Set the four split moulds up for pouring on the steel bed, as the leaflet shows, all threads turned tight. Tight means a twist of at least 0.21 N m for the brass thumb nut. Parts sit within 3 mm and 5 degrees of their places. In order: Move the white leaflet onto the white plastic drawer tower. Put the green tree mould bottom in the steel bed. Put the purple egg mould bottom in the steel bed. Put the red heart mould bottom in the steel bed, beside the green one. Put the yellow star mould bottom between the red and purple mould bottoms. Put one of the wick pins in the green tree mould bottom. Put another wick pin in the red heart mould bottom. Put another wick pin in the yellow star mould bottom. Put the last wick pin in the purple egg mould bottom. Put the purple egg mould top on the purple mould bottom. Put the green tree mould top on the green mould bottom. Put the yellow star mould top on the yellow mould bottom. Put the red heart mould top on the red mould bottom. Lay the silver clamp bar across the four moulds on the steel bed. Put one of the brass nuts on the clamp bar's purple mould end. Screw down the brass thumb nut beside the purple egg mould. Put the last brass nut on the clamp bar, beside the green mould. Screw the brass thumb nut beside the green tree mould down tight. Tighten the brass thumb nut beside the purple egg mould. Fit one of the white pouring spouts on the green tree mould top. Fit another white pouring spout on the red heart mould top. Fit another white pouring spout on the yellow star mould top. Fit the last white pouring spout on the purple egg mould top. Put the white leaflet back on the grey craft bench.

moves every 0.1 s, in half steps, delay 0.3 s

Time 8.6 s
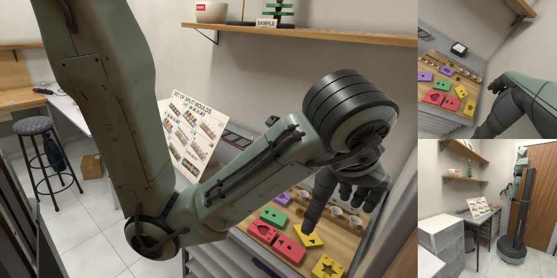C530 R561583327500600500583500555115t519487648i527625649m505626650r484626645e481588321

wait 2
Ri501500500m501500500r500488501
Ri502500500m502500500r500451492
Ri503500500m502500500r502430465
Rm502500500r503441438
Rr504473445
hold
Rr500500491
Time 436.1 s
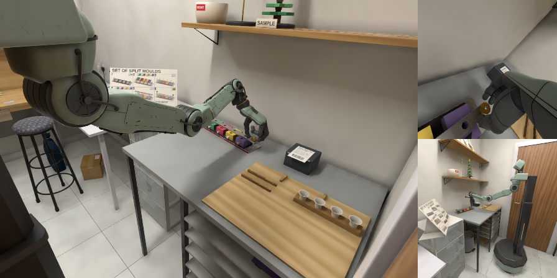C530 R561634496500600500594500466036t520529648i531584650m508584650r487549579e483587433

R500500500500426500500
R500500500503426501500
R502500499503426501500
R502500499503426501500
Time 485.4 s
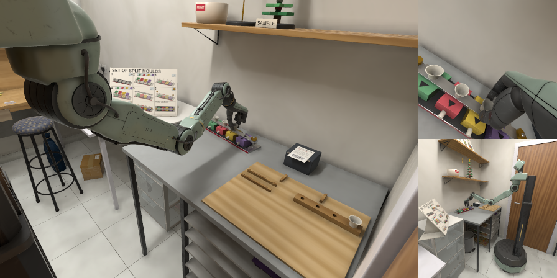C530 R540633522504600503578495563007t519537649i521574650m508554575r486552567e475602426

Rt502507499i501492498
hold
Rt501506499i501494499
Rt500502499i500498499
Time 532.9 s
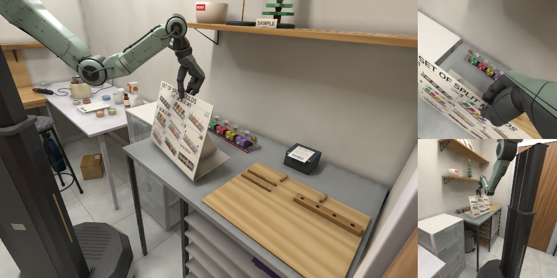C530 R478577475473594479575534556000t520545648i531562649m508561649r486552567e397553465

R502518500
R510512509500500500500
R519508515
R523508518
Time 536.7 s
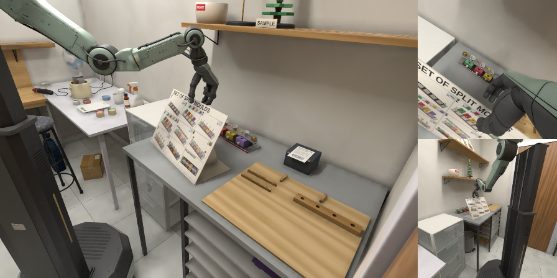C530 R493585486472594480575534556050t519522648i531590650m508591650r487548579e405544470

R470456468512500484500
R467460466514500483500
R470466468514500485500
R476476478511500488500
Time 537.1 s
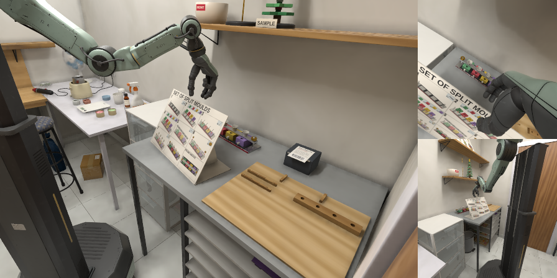C530 R491577484478596483577527557050t519522648i531590650m508591650r487548579e404544469

R485486484508500492500
R490492489
R493496494502500499500
R497498497
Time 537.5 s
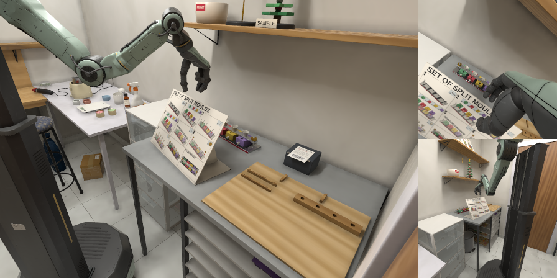C530 R486570479490599492580512559050t519522648i531590650m508591650r487548579e397553463

hold
hold
hold
hold
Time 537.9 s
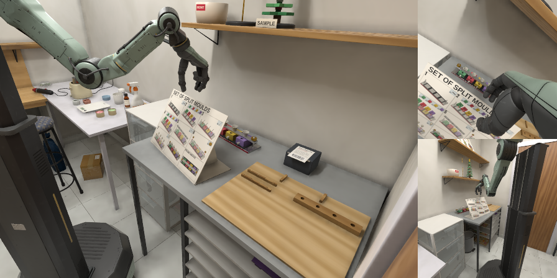C530 R485569478492600494580510559050t519522648i531590650m508591650r487548579e395554461

hold
hold
hold
hold
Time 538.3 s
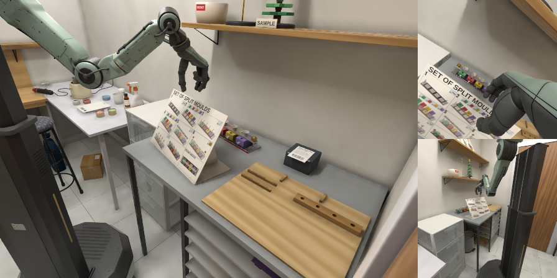C530 R485569478492599494580510559050t519522648i531590650m508591650r487548579e395554461

hold
hold
hold
hold
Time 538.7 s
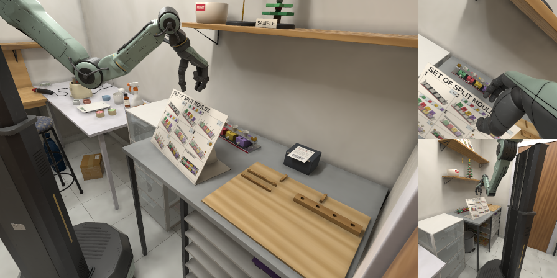C530 R485569478492599494580510559050t519522648i531590650m508591650r487548579e395554461

done
